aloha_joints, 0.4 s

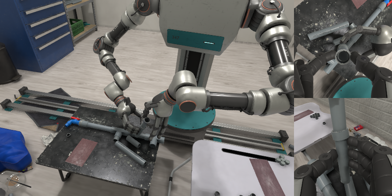R joints 5 49 -47 119 65 -18 58, 470 -127 441, 43 82 -38, 88 -47 0, 14, tips 0 -17 145, 23 14 147, 0 15 147, -23 15 146. L joints 64 21 -80 93 -107 60 -58, 491 -79 533, 7 -52 -85, -61 -70 37, 22, tips 0 21 145, 23 -78 145, 0 -19 146, -23 -79 144. Torso joints 365. Base. Camera 979 109 1058, -73 -29 -62, -38 92 2
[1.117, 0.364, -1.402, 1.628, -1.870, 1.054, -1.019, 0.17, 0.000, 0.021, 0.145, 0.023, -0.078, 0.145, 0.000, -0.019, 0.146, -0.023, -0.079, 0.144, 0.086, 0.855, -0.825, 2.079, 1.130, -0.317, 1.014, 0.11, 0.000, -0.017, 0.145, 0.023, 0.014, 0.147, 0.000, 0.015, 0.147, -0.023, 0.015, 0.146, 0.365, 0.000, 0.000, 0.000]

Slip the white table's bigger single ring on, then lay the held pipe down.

[1.107, 0.355, -1.408, 1.619, -1.884, 1.044, -1.017, 0.06, 0.000, 0.015, 0.143, 0.023, -0.079, 0.145, 0.000, -0.010, 0.143, -0.023, -0.080, 0.144, 0.087, 0.856, -0.825, 2.079, 1.131, -0.316, 1.013, 0.00, 0.000, 0.006, 0.134, 0.023, 0.000, 0.141, 0.000, -0.001, 0.140, -0.023, 0.002, 0.140, 0.365, 0.000, 0.000, 0.000]
